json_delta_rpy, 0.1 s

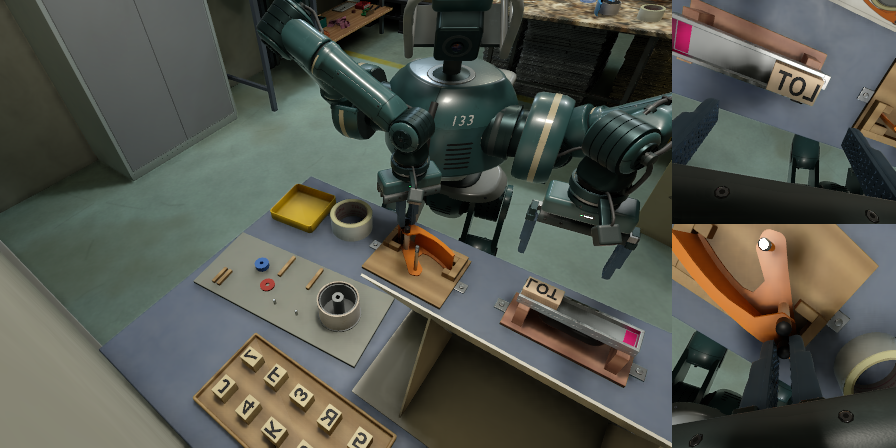R 298 19 928, 0 0 -100, 67 -74 0, 11. L 352 301 1009, 0 0 -100, 0 -100 0, 110. Base. Camera 869 229 1513, -59 -40 -70, -49 87 -7

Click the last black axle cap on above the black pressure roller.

{"right": {"position": {"x": 0.0, "y": 0.0, "z": 3.0}, "grip": 0.00}}
